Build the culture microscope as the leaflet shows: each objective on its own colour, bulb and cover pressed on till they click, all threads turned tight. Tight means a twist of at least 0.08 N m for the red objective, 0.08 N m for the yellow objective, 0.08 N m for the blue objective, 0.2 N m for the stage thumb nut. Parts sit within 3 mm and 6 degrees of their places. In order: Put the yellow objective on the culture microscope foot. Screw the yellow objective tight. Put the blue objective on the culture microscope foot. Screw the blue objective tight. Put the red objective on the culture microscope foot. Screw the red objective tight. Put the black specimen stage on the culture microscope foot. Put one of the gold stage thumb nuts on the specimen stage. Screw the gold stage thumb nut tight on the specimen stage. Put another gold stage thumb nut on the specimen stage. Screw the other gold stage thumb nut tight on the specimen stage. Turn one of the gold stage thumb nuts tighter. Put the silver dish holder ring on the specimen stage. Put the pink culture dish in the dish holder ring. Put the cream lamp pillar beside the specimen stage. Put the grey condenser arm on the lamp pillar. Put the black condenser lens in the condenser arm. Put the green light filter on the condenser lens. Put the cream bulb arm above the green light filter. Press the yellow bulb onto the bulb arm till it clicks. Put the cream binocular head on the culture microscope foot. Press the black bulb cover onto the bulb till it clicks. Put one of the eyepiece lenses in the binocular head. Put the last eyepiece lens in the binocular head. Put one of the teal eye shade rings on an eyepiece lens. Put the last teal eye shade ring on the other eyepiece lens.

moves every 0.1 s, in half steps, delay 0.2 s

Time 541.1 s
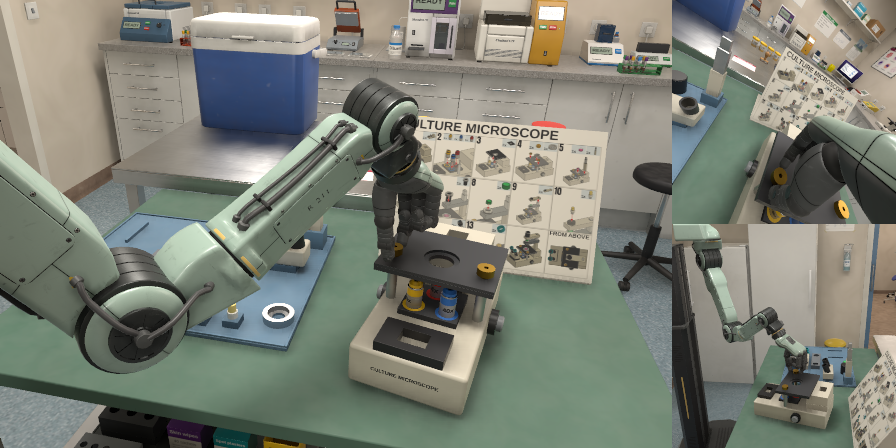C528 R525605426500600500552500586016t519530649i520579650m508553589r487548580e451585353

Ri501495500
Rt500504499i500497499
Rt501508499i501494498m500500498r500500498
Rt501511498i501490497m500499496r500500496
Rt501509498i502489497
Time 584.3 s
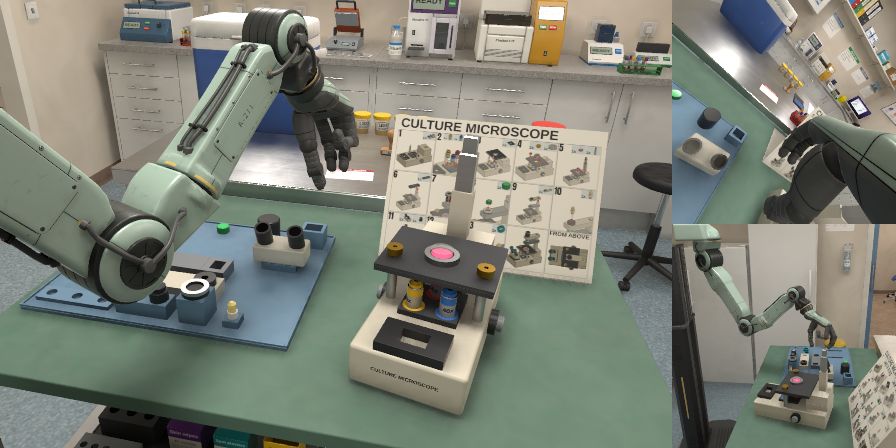C528 R495589458522597493533499595062t519515649i531597650m508597650r487548579e441580373

R400558512497496490500
R402556511496494488500
R404556510494494489500
R403558513495494491500
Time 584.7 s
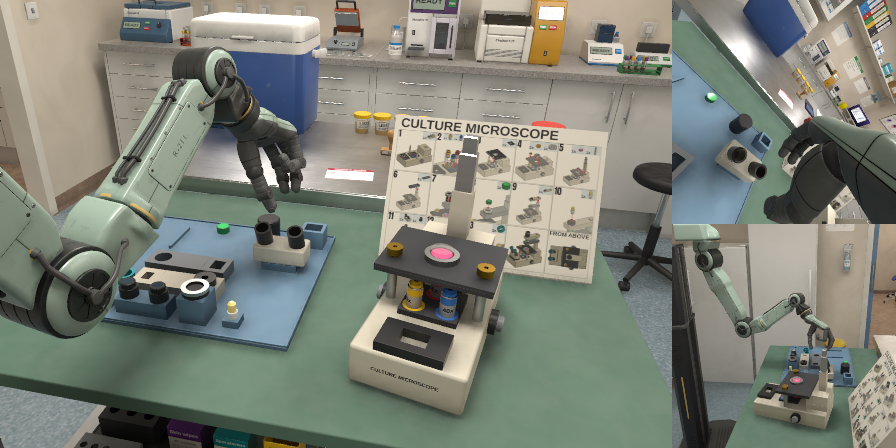C528 R473602461531595492529499596062t519515649i531597650m508597650r487548579e426588367

R403558513497494490500
R402558511497494490500
R402556511497494490500
R408554510497494490500
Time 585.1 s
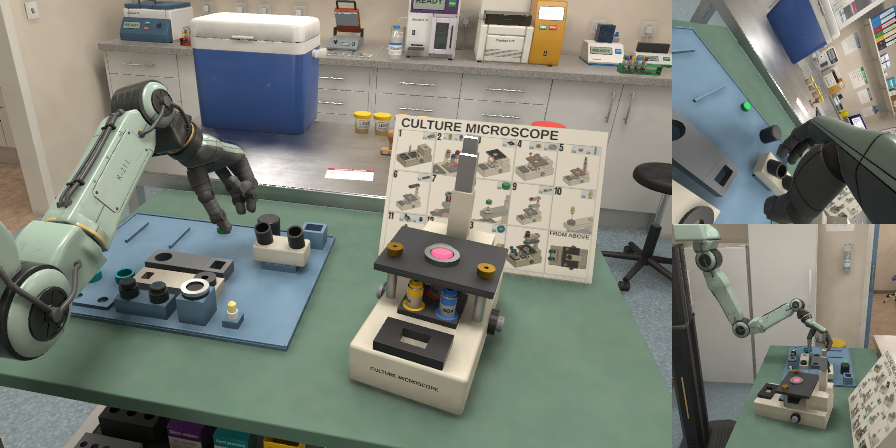C528 R452614464539592490525500597062t519515649i531597650m508597650r487548579e415592361

R417548510497496490500
R437536509499496494500
R460524505
R480512501500498500500
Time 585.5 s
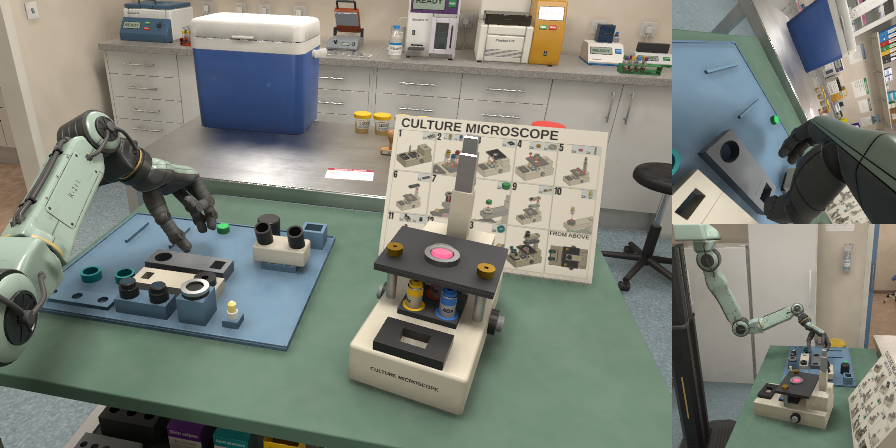C528 R433625466547588490522500598062t519515649i531597650m508597650r487548579e408593358

hold
hold
hold
hold
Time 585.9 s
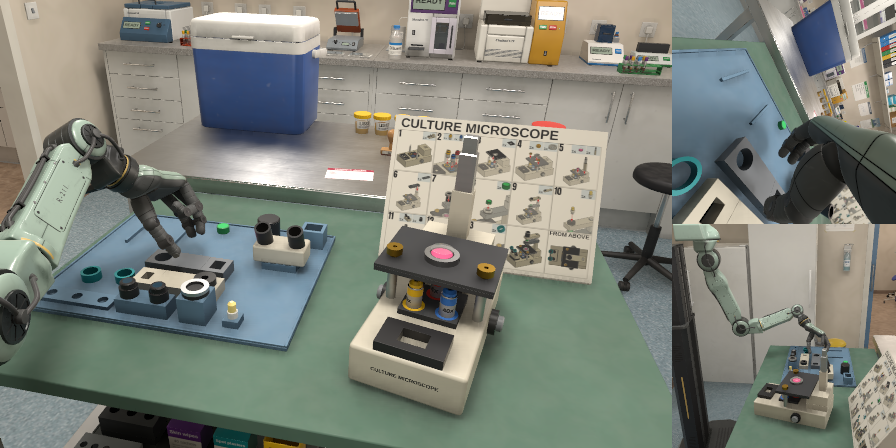C528 R429627466547588490520500598062t519515649i531597650m508597650r487548579e406593358

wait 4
R503502501
hold
hold
hold
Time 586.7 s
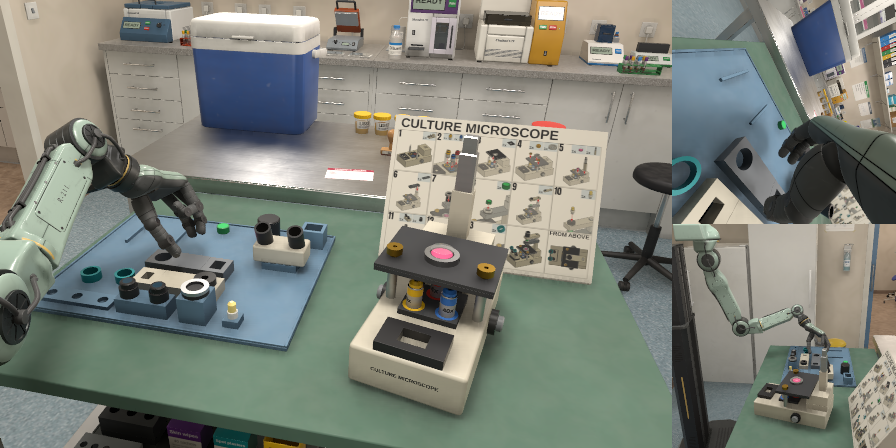C528 R430627466547588490520500598062t519515649i531597650m508597650r487548579e406593358

R500514500
R501530502499500498500
R503536501
R501532502
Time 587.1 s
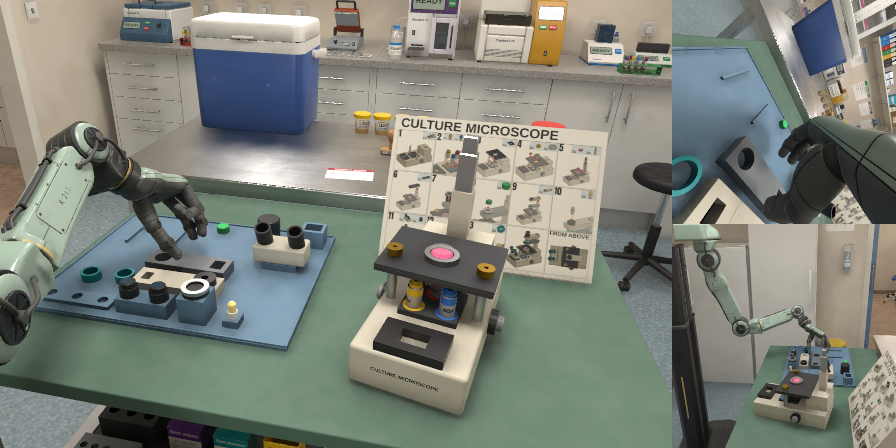C528 R430630466547588490521500598062t519515649i531597650m508597650r487548579e406593358

R501526502
R501516506
R501508511
R503504514
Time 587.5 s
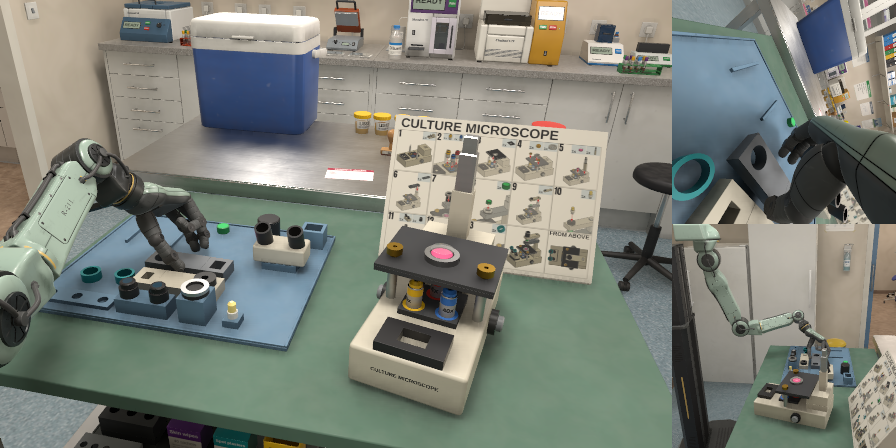C528 R430636467548587490521500598062t519516649i531597650m508597650r487548579e406594357

R504502516
R504502516
R502502508t502506500
R500502500
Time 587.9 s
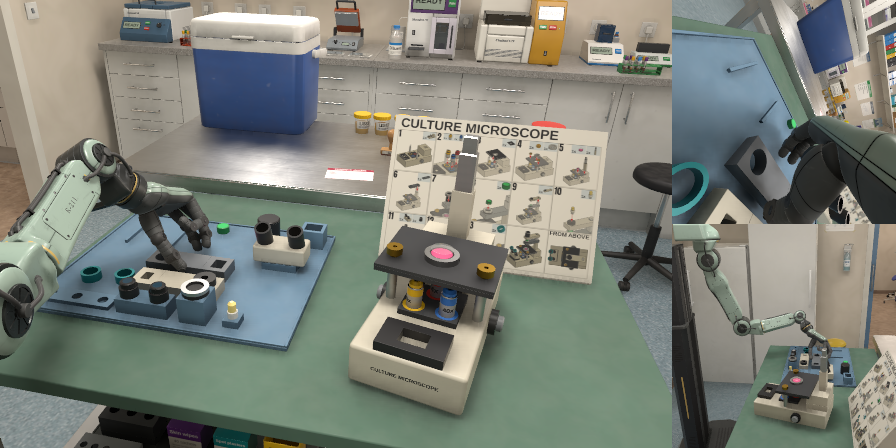C528 R431636470548587489521501598067t518511648i531597650m508597650r487548579e406593360

Rt503507500
hold
Rt503506501
Rt503506501
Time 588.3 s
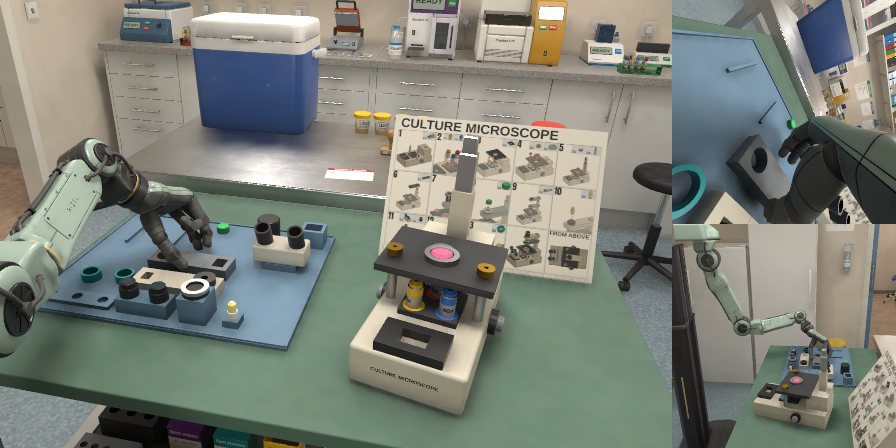C528 R431636470548587490521500598065t518513648i531597650m508597650r487548579e406592360

hold
Rt503507500
R500504500
R500508496t504507500
R498512492503500501500t504507500
R499516494
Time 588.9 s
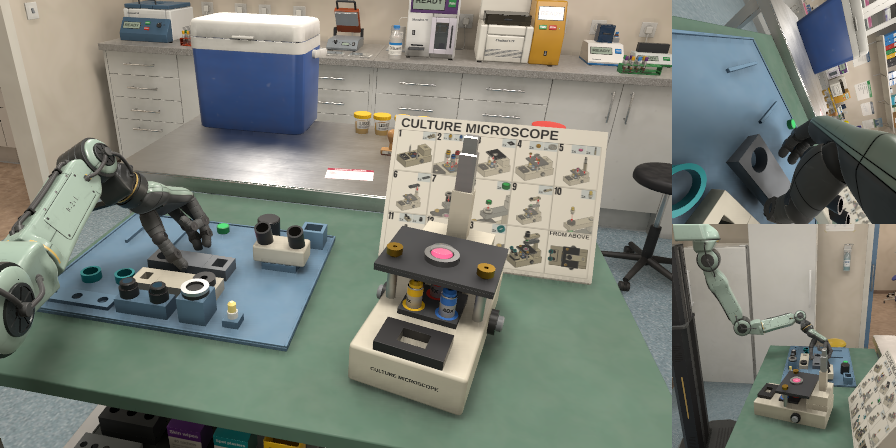C528 R431636470548587489521501598064t519514649i531597650m508597650r487548579e406592360

R499514498
hold
Rt500502499
Rt499500499
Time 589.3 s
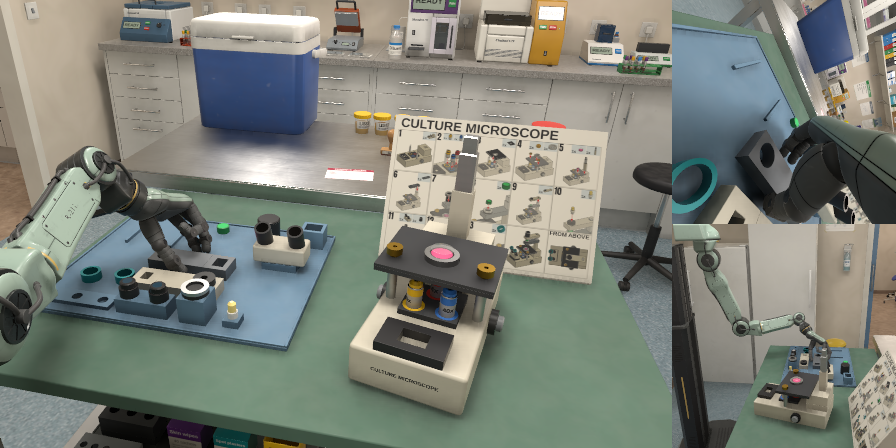C528 R431639469548587491521499598059t522519649i530597650m508597650r487548579e406593358

Rt498501499i501499500m500498500
R500504500498500501500t498499500i501495500m500495500
hold
Rm500495500
Ri500495500m500495500
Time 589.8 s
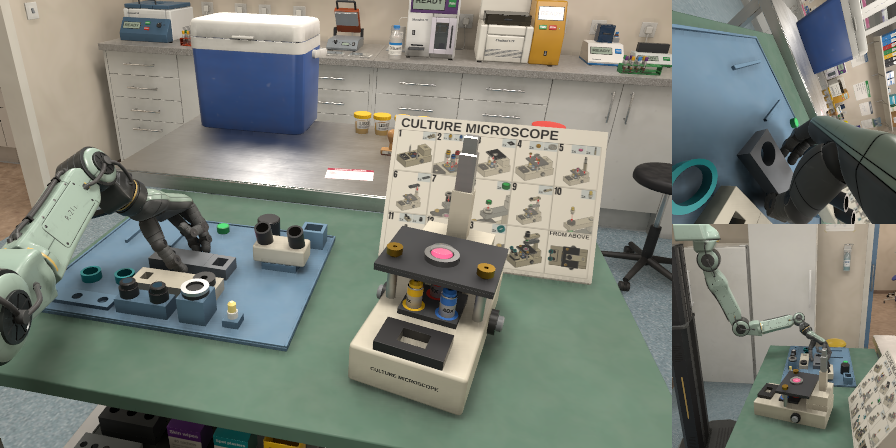C528 R431639469547588491521499598057t520519648i530596650m508595650r487548579e406593358

Rm500495500
Rm500495500
Ri500495500m500495500
Rm500495500
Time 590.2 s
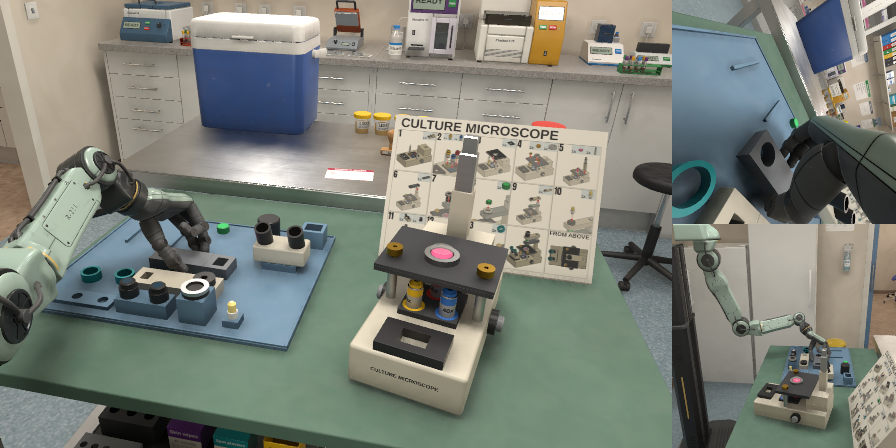C528 R431639469547588491521499598054t520518648i530594650m508588650r487548579e406593358

Rm500501500
Ri501495500
R500504496
Ri501495500
Ri500494500
hold
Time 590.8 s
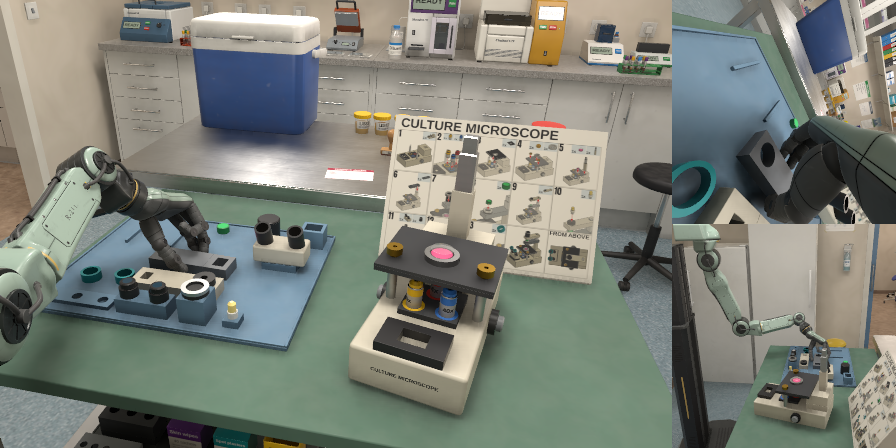C528 R431639469547588491521499598052t520518648i531592650m508587650r487548579e406593358

Ri500493499
Ri500493499
Ri500493499
hold
Ri500495500
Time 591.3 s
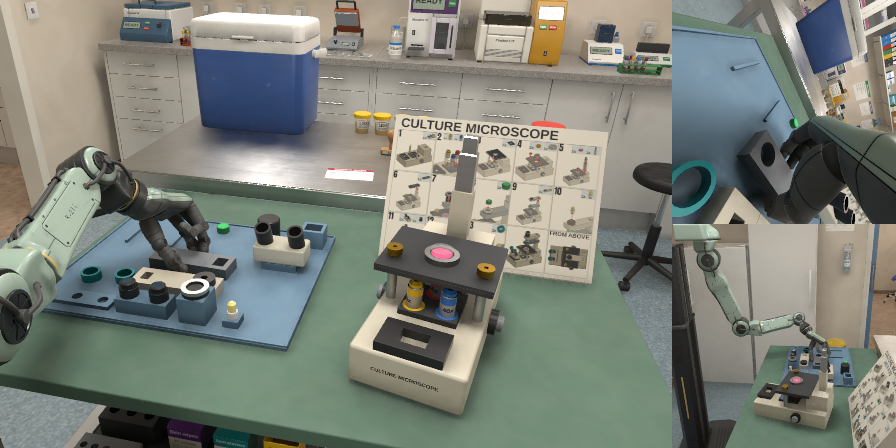C528 R431639469547588491520499598050t520518648i530587650m508587650r487548579e406593358

Ri500495500
Ri500494500
Rt500512499i500494499m500495499r500501499
Rt501525496i499488497m500489497r500500497
Rt502533492i499483495m500485495r500500496
Rt502531493
Rt502532492i498481495m499484495r500500497
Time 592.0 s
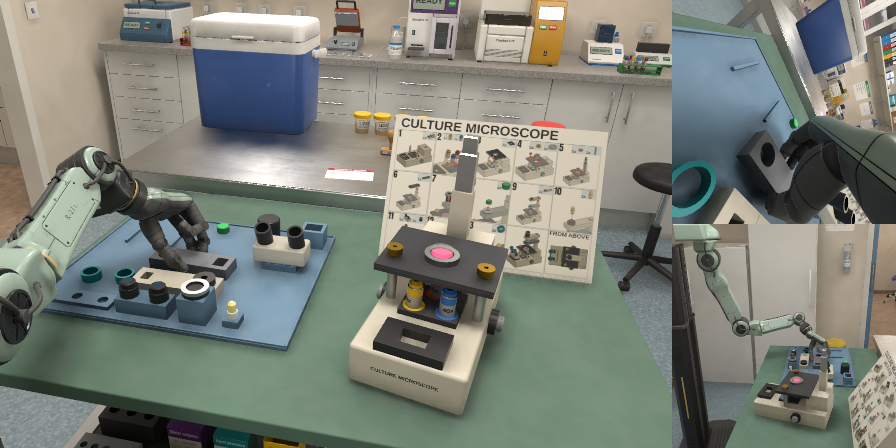C528 R431639469547588491520499598045t520521648i530585650m508585650r487549578e406593358

Rr500500497
Rt503532492r500500497
Rr500501497
Rr500501497
